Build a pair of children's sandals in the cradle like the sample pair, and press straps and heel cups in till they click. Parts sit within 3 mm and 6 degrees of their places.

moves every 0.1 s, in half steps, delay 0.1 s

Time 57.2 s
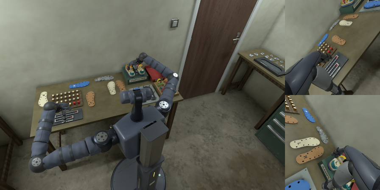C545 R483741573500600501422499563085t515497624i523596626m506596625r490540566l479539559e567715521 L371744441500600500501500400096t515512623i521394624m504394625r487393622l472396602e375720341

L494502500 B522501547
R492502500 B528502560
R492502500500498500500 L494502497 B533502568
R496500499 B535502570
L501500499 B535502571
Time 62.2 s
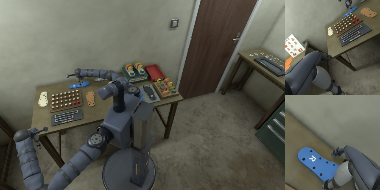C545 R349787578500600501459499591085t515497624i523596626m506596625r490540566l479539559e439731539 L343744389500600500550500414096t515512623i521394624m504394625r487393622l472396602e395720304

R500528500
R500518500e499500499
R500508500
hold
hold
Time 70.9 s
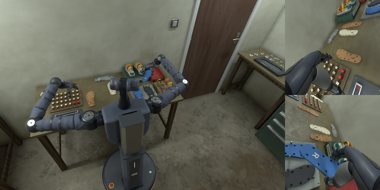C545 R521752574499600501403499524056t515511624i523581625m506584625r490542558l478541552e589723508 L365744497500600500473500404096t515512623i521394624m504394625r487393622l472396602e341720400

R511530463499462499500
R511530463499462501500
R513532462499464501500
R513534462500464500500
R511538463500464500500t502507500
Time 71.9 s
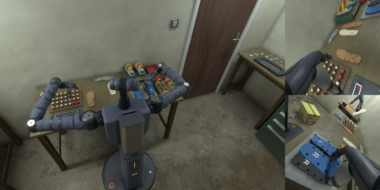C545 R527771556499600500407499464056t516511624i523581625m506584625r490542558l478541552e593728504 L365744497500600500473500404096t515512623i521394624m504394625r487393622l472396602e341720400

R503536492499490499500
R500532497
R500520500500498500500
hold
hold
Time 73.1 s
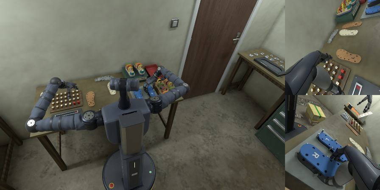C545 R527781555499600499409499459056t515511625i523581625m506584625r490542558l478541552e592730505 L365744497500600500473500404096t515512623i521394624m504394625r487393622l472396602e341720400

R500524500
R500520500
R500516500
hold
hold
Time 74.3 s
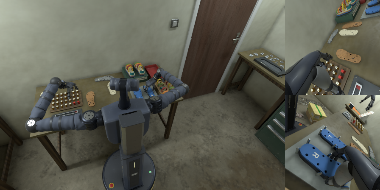C545 R527786555499600499409499458056t515511625i523581625m506584625r490542558l478541552e591732505 L365744497500600500473500404096t515512623i523394624m505394625r488448604l475437606e341720400

Ll501512463
Ll500499484
Ll501500497
Rt500503500i500498500m500498500 Lt500495501i500508501m500505500l501499498
Rt501500500i500501500m500499500
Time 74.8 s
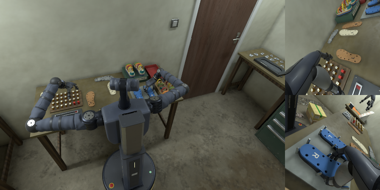C545 R527786555499600499409499458056t515511624i523581625m506584625r490542558l478541552e591732505 L365744497500600500473500404096t515512623i523395624m506394625r490460567l479462561e341720400

Rt500499500i500502500m500502500 Lt500495501i501506500m500505500
Rt500498500i500503500m500503500 Lt500495500m500505500
Rt500496500i500504500m500504500 Lt500494501i500502500m500502500r500500499
Rt500492500i500509500m500507500r500500502l500500502 Lt500483502i499508502m500507501r500500497l500500498
Rt500490500i500511500m500509500r500500503 Lt499500500i500500501m500502500r499500500l500500499
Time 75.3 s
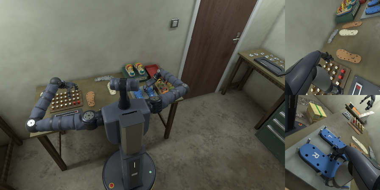C545 R527786555499600499409499458064t515507624i524585625m506588625r490542558l478541552e591732505 L365744497500600500473500404085t515502625i524404625m506401625r490460566l479461560e341720400

Rr500499504l501497503 Lt500504499i500497500r500500501
Ri500504500m500503500r500500504l501498503 Ll500500501
Rr500500502l500500502
Rr500500502l500500502
Rr500500502
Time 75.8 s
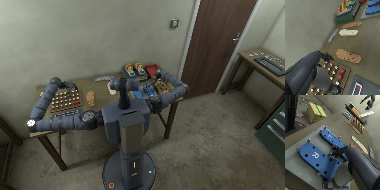C545 R527786555499600499409499458082t515498624i524595625m506595625r490541563l478539557e591732505 L365744497500600500473500404085t515503624i524403626m506403625r490460566l479461560e341720400

Rl500500502
Rr500500502l501500502
Rr500499501
Rr500499501
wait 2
R500488500 L503502506500504500500
R500466500 L509510514500512500500
R500452500500504500500 L513518524500520500500
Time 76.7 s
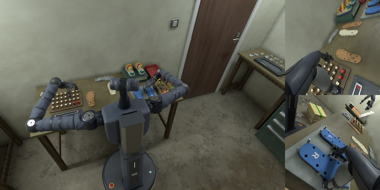C545 R527784555499600499409499458082t515498624i524595625m506595625r490541566l479539559e591731505 L366745498500600500471500404085t515503624i524403626m506403625r490460566l479461560e341720402

R500454500500508500500 L517526534500528500500
R499460499500514500500 L523528539500534500500
R494460497500524500500 L523530542500536500500
R494458497500532500500 L523530542501534499500
R493458496500536500500 L524530541501534499500
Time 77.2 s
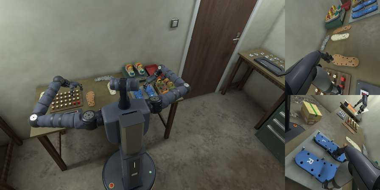C545 R526773555499600500404499472082t515498624i524595625m506595625r490541566l479539559e594728502 L371752507500600500446500416085t515503624i524403626m506403625r490460566l479461560e340722415

R493458496500538500500 L524530541503536500500
R493458496500538500500 L523530542501536501500
R493460496500536500500 L521532541500534500500
R493460496500536500500 L521532541500534500500
R491460494500536500500 L523534542500536500500e514510562
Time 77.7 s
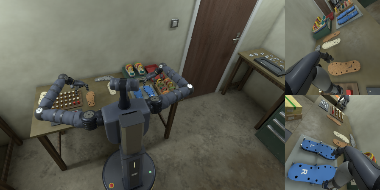C545 R524762554500600500400500505082t515498624i524595625m506595625r490541566l479539559e599725496 L377760518500600500422501438085t515503624i524403626m506403625r490460566l479461560e342726431

R493460496500538500500 L523534542500536500500
R493462496500538500500 L521536541500534500500
R493460496500536500500 L521542538500532500500
R491460494500536500500 L519542532500528500500
R491462494500536500500 L511540523500522500500
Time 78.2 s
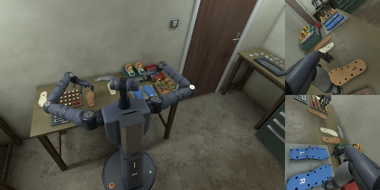C545 R523751553500600500408500539082t515498624i524595625m506595625r490541566l479539559e600723493 L383770529501600500406501465085t515503624i524403626m506403625r490460566l479461560e348730448

R493466496500532500500 L507528513503514500500
R496474496500524500500 L503514503
R497484497500514500500 L500502500
R499492499500506500500
hold
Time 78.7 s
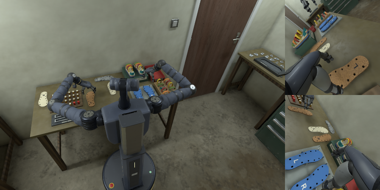C545 R521744552500600500419500558082t515498624i524595625m506595625r490541566l479539559e600722493 L384775532501600501404501474085t515503624i524403626m506403625r490460566l479461560e349732451

hold
R500500500 L500514500499500501500
L501532499
L501548499
L500554500499500499500e503516500
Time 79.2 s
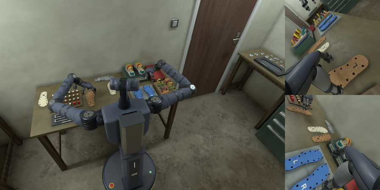C545 R521744552500600500419500558082t515498624i524595625m506595625r490541566l479539559e600722493 L384780532500600500404500474085t515503624i524403626m506403625r490460566l479461560e350735451

L499550499
L500542500
L501530499
L501518499
L500508500
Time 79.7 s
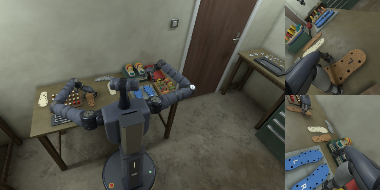C545 R521744552500600500419500558082t515498624i524595625m506595625r490541566l479539559e600722493 L385791531501600499404501474085t515503624i524403626m506403625r490460566l479461560e351738451

hold
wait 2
Lt500491500i500507500m500509500
Lt500488500i500511500m500512500
Lt500488500i500510499m500512500
Lt500488500i500510499m500512500
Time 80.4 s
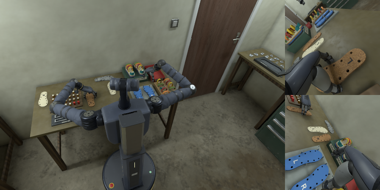C545 R521744552500600500419500558082t515498624i524595625m506595625r490541566l479539559e600722493 L385791531501600500404501474070t515496624i523412626m506411625r490460566l479461560e351738451

Lt500501500i500512500m500499500
Lt500497500i500501500m500501500
Lt500491500m500503500r500500498l500500499
Lt501484500i500501500m500505500r500500497l501500497
L499496499i500504500r500500497
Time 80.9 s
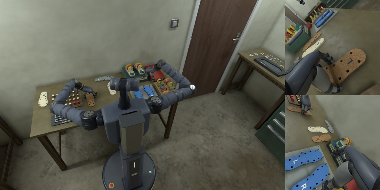C545 R521744552500600500419500558082t515498624i524595625m506595625r490541566l479539559e600722493 L385791531501600500404501474067t515495624i524415625m506412625r490460565l478461559e351738451

L500486500i499506500m500507499r500500497l501499497
L500468500i499507500m500508499r500500497
L500450500r500500497l500500498
L500442500r500500497l500500498
L503444500
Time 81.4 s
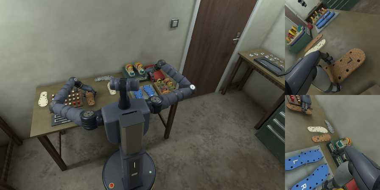C545 R521744552500600500419500558082t515498624i524595625m506595625r490541566l479539559e600722493 L384784531501600500404501474066t515494624i523415625m506412625r490460560l479460555e350735451

L513450501500496500500r500499497l500499498e496472499
L528460503500492500500
L547468504500486500500
L568474508500480500500r499499499l500499498
L586478510500474500500
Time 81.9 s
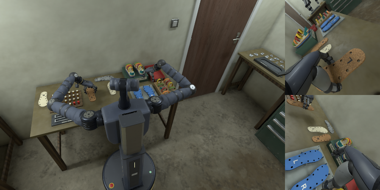C545 R521744552500600500419500558082t515498624i524595625m506595625r490541566l479539559e600722493 L392773532501600500406500466066t515494624i523415625m506412625r491459557l479459552e350730451

L600482509500468500500
L608486511500466500500r500499499e511484523
L609490509501468499500e517478531
L599490508501470499500
L585492508500474497500
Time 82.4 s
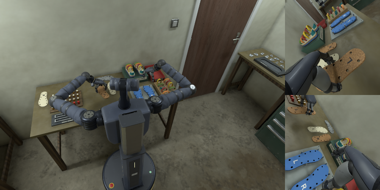C545 R521744552500600500419500558082t515498624i524595625m506595625r490541566l479539559e601721493 L419769535500600500419500441066t515494624i523415625m506412625r490458556l478458551e353725459

L566494507499480499500
L550496504500484500500
L531496503500490500500
L513496501501496499500
hold
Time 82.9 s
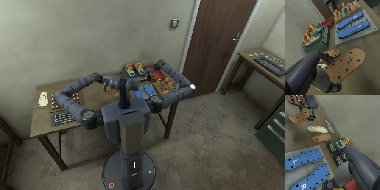C545 R521744552500600500419500558082t515498624i524595625m506595625r490541566l479539559e601721493 L433767536501600500429500430066t515494624i523415625m506412625r490458556l478458551e358724465

hold
L499500499500500500500
B500500496
L500500500 B500500486
B500500471
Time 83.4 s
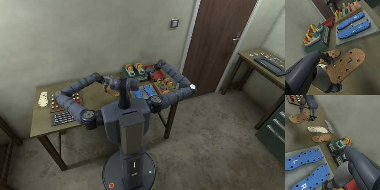C545 R522744552500600500419500559082t515498624i524595625m506595625r490541566l479539559e602721491 L433767537501600500428501430066t515494624i523415625m506412625r490458556l478458551e358724466

R504500499 L504500501 B500500455
B500500443
B500500434
R501500499 B500500429
L501498499 B500500426
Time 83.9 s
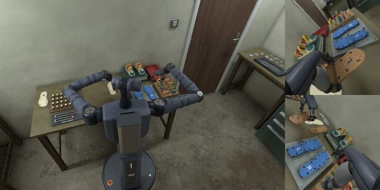C545 R548744542500600500432500573082t515498624i524595625m506595625r490541566l479539559e615721464 L458768544501600500416501445066t515494624i523415625m506412625r490458556l478458551e372724491

R501500499 B500500427
B500500432
B500500441
L497500500 B500500452
R496498501 B500500465
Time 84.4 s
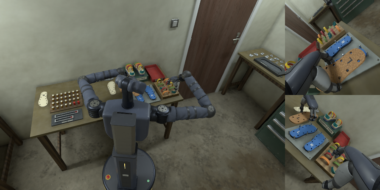C545 R577744521500600500452500588082t515498624i524595625m506595625r490541566l479539559e622721431 L490767546501600500405501468066t515494624i523415625m506412625r490458556l478458551e392724515

L496500501 B500500480
R497500503
R497500503 L496500501
hold
L499500499
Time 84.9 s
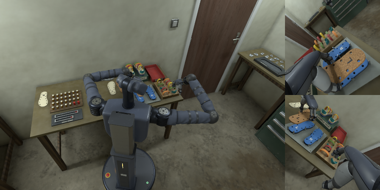C545 R582744517500600500456500590082t515498624i524595625m506595625r490541566l479539559e623721427 L496767545501600500404501472066t515494624i523415625m506412625r490458556l478458551e396724518

hold
hold
hold
L503508500
L508518500500502500500
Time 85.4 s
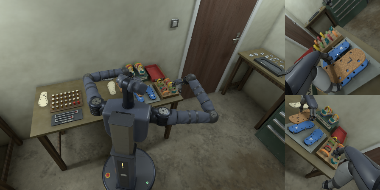C545 R581744517500600500456500590082t515498624i524595625m506595625r490541566l479539559e623721427 L496768545501600500404501472066t515494624i523415625m506412625r490458556l478458551e396724518

L513530499
L510536499501502501500t499487500i500506500r500499500
L504538499
L501532501
L500518500
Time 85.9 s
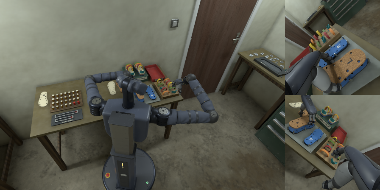C545 R581744517500600500456500590082t515498624i524595625m506595625r490541566l479539559e623721427 L498777545500600500404500474066t514494624i524416625m506412625r490457556l478458551e398728519

L500506500
hold
hold
L501506499t502487500
L501512499501498499500
L501516499
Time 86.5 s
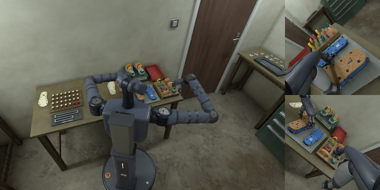C545 R581744517500600500456500590082t515498624i524595625m506595625r490541566l479539559e623721427 L499779545501600501404501473066t515494625i524416625m506412625r490457556l478458551e398730518

L500516500500498500500
L500518500
L500518500
L499516499
L500512500
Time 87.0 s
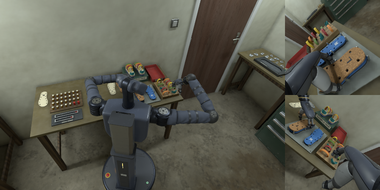C545 R581744517500600500456500590082t515498624i524595625m506595625r490541566l479539559e623721427 L499783545501600501404501472066t515494625i524416625m506412625r490457556l478458551e398732518

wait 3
Lt500493500i500503500m500503500
Lt500499500i500500501m500501500
Lt500502500i500498500m500499500
Lt500503500i500497500m500497500
Lt500503500i500496499m500496500
Lt500507500i500490500m500492500r500501502l500501501
Lt500505500m500494500r500500504l501503503
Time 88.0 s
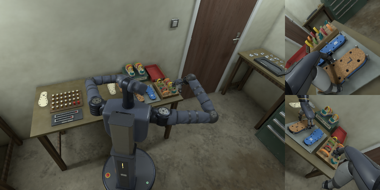C545 R581744517500600500456500590082t515498624i524595625m506595625r490541566l479539559e623721427 L499784545501600501404501472074t515499625i524411625m506408625r490457556l478458551e398732518

Lr500501503l500501504
Lr500502506l500501503
Lr500502505l500501505
Lr500501505
Lr500500502l501500504
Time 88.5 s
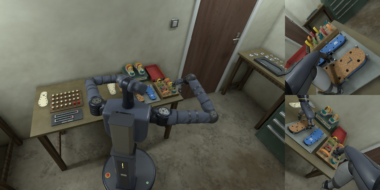C545 R581744517500600500456500590082t515498624i524595625m506595625r490541566l479539559e623721427 L499784545501600501404501472085t515503624i524404626m506403625r490460564l478461557e398732518

Lr500500502
hold
L499488499
L499466499
L492452503e492468500
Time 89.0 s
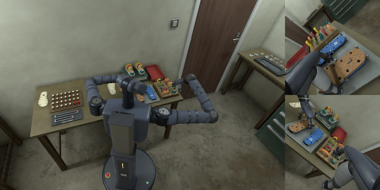C545 R581744517500600500456500590082t515498624i524595625m506595625r490541566l479539559e623721427 L498781545501600501404501472085t515503624i524404626m506403625r490460566l479461560e398731518

L476450510e480470494
L449458520e466482486
L425468530499502499500e445492473
L408478536e439492468
L403486539500502500500
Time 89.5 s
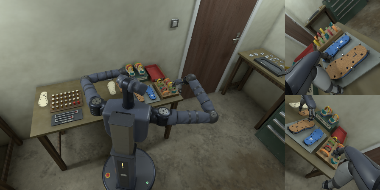C545 R581744517500600500456500590082t515498624i524595625m506595625r490541566l479539559e623721427 L484771551502600500404502473085t515503624i524404626m506403625r490460566l479461560e387726513

L403492539
L403496539499504501500
L401500540
L401502540500502500500
L401502540e467500470
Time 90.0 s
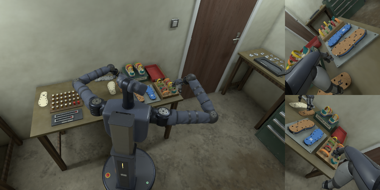C545 R581744517500600500456500590082t515498624i524595625m506595625r490541566l479539559e623722427 L458770561501600500403501475085t515503624i524404626m506403625r490460566l479461560e375728505

L403504539501502501500e476494479
L405508539
L408514536499502501500
L421518531
L445524521500502500500
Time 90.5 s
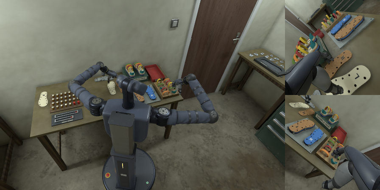C545 R581744517500600500456500590082t515498624i524595625m506595625r490541566l479539559e623721427 L433773571501600500403501477085t515503624i524404626m506403625r490460566l479461560e370728500

L469520511
hold
L499502501
hold
hold
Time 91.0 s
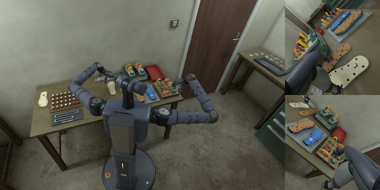C545 R581744517500600500456500590082t515498624i524595625m506595625r490541566l479539559e623721427 L429775573501600500403501477085t515503624i524404626m506403625r490460566l479461560e370730500

L501516499
L503532497
L503548497499500501500
L503554500
L500552500
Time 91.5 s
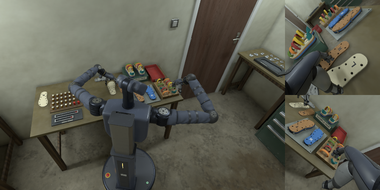C545 R581744517500600500456500590082t515498624i524595625m506595625r490541566l479539559e623721427 L430785572501600500403501477085t515503624i524404626m506403625r490460566l479461560e370733500

L500540500e501508499
L500528500
L500518500
hold
hold
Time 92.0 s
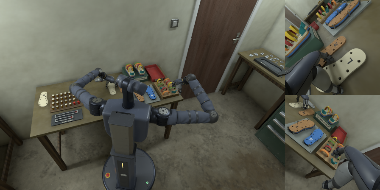C545 R581744517500600500456500590082t515498624i524595625m506595625r490541566l479539559e623721427 L430791572501600500403501477085t515503624i524404626m506403625r490460566l479461560e371735500

Lt500496500i500503500m500505500
Lt500488500i500511500m500512500
Lm500512501
Lt500489500i500510500m500512501
Lt500502500i500510500m500499500
Lt499500500i500499500m500501500
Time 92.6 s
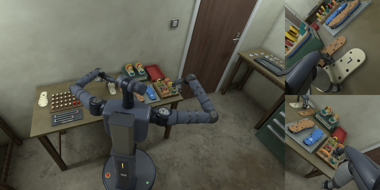C545 R581744517500600500456500590082t515498624i524595625m506595625r490541566l479539559e623721427 L430791572501600500403501477067t516496624i524416626m506412626r490460566l479461560e371735500

Lt500493500i499498499m500502499r500500499l500500499
Lt500489500i499498499m500504499r500500497l500500497
Lt501491500i500502500m500504500
Li500504500m500505500r500500497l501500497
L500500500t501492500r500500497
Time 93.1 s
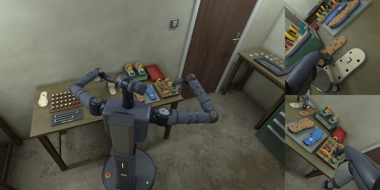C545 R581744517500600500456500590082t515498624i524595625m506595625r490541566l479539559e623721427 L430791572501600500403501477065t515494624i524415625m506412625r490460563l479461557e371735500

L500492500m500506500r500500497l501499498
L500480500r500500497l500500498
L500462500
L500448500t500492500r500499498l500499498
L500442500
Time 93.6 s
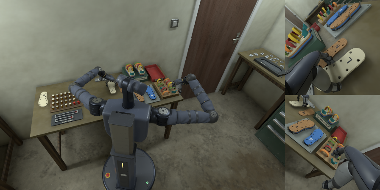C545 R581744517500600500456500590082t515498624i524595625m506595625r490541566l479539559e623721427 L429784572501600500403501477063t516493624i524416625m506414625r491460559l479460554e370733500

L504444499
L518454493r499499499l500499499
L535464487
L555470479e506482508
L573476471t499493500i500504500m500505499r500499499
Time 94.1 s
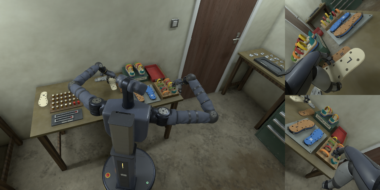C545 R581744517500600500456500590082t515498624i524595625m506595625r490541566l479539559e623721427 L436773570501600500403500477062t516492624i524417625m506414625r490458558l479458552e371728501

L588482466500498500500
L597488461
L602494460501498499500
L602496460e530492527
Re500498500 L603498459t501492500
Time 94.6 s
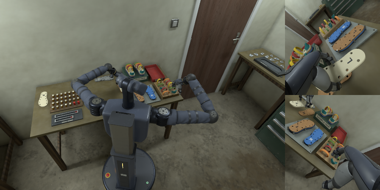C545 R581744517500600500456500590082t515498624i524595625m506595625r490541566l479539559e623722427 L462770560501600500403501476060t515491625i524418625m506415625r490458557l479458552e377727506

L603500459500498500500
L600502459
L597508459499498499500
L590508466
L579510469501498499500
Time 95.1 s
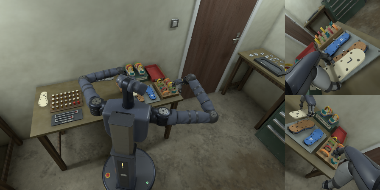C545 R581744517500600500456500590082t515498624i524595625m506595625r490541566l479539559e623721427 L488771549501600500403501475059t516490625i524418625m506415625r490458557l479458552e390726515

L562514474
L545518480
L524524490
L508526497
L500518500
